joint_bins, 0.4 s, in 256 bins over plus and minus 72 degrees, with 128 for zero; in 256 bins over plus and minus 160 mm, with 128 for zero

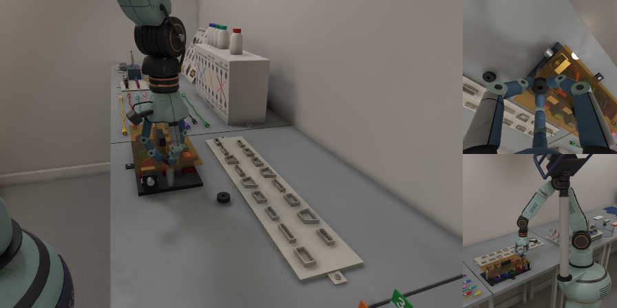R joints -39 14 128 -9 33 -54, 278 229 86, 0 -1 -100, -18 98 -1, 23, tips 0 -19 146, 18 10 146, -16 10 146. Torso joints 283. Base. Camera 185 -399 393, 32 84 -43, 94 -35 3

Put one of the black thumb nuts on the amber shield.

128 128 128 128 128 208 16 128 128 128 128 128 128 128 128 128 128 128 128 128
